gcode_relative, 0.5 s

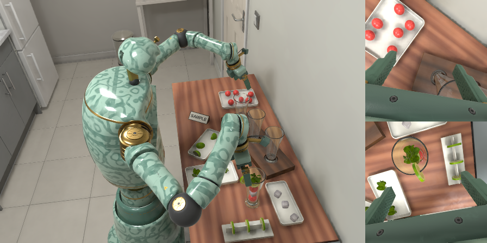R 441 -316 238, 18 1 -98, 0 -100 -1, 110. L 574 269 209, 36 14 -92, 38 -93 0, 94. Base. Camera 228 -1043 1083, 2 77 -64, 99 -9 -8

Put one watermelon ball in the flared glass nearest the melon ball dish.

T2 G91 G1 X16.3 Y85.2 Z-76.9 A-3.5 B9.0 C-10.1 S94.5
